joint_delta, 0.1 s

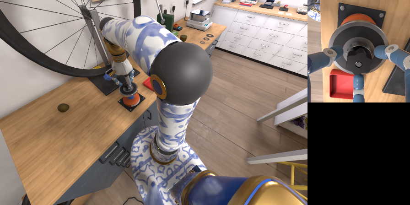R joints 2 -2 2 105 0 77 4, 408 6 153, 0 1 -100, 100 -7 0, 51, tips 0 -34 147, 29 17 147, -29 16 147. Torso joints 442. Base. Camera -1 111 554, 47 -32 -83, -57 -82 0

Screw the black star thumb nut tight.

R494500494500500501205501t500500500i500500500m500500500 B500500500
